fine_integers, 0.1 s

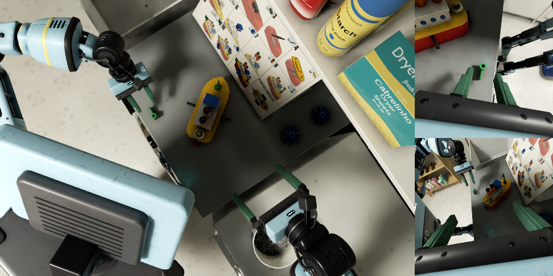R 458 -144 317, 5 80 -60, 97 -18 -16, 110. L 394 229 83, -14 -58 -80, -97 23 1, 41. Base. Camera 405 -33 1069, 5 6 -100, 73 -69 0
45804,-14426,31726,-18512,-14113,-7623,11000,39351,22948,8269,16126,-20227,5230,4082,0,0,0

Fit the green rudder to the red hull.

45798,-14422,31726,-18510,-14112,-7623,11000,39289,22592,7569,16159,-20225,5230,4082,-11,26,-2
